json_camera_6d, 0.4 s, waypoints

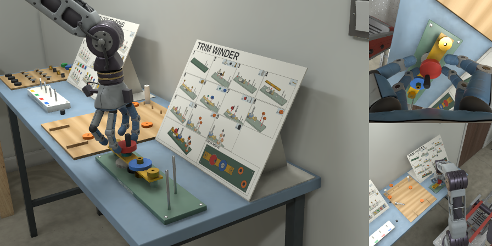R -159 44 1174, 8 94 34, 49 -33 80, 50, tips 18 -33 132, 18 33 132, -18 31 148, -18 -31 148. Base. Camera 1335, -4 -94 -35
{"arm": {"position": [-0.159, 0.044, 1.174], "rotation": [-0.866, -0.103, 0.489, 0.494, -0.330, 0.805], "gripper": 0.050, "thumb": [0.018, -0.033, 0.132], "index": [0.018, 0.033, 0.132], "middle": [-0.018, 0.031, 0.148], "ring": [-0.018, -0.031, 0.148]}, "base": [0.000, 0.000, 0.000]}

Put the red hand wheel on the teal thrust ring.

{"arm": {"position": [-0.159, 0.047, 1.175], "rotation": [-0.866, -0.103, 0.489, 0.494, -0.330, 0.805], "gripper": 0.050, "thumb": [0.018, -0.033, 0.132], "index": [0.018, 0.034, 0.132], "middle": [-0.018, 0.021, 0.147], "ring": [-0.018, -0.021, 0.146]}, "base": [0.000, 0.000, 0.000]}
